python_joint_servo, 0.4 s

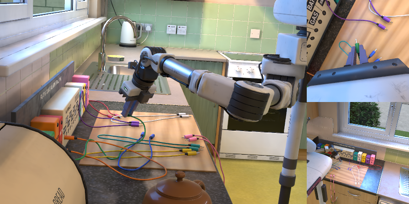R joints -65 93 78 119 85 71 -7, 725 -35 88, 32 -35 -88, -74 -67 0, 10. Torso joints 631. Base. Camera 705 1407 456, -4 -97 -22, -100 3 7
arm.servo_j([-1.140, 1.615, 1.366, 2.081, 1.492, 1.242, -0.129])
arm.gripper.move(0.010)
torso.move(0.631)
base.move(0.000, 0.000, 0.000)

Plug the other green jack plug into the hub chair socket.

arm.servo_j([-1.072, 1.726, 1.441, 1.989, 1.710, 1.255, -0.757])
arm.gripper.move(0.000)
